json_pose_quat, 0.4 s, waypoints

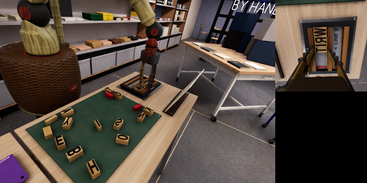R 606 137 38, 0 0 -100, -96 28 0, 47. Base. Camera 745 -567 411, -21 82 -53, 94 32 12
{"arm": {"position": [0.606, 0.137, 0.038], "rotation": [0.002, -0.599, 0.800, -0.001], "gripper": 0.047}, "base": [0.000, 0.000, 0.000]}

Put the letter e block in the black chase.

{"arm": {"position": [0.597, 0.101, 0.066], "rotation": [0.000, -0.590, 0.808, 0.000], "gripper": 0.051}}
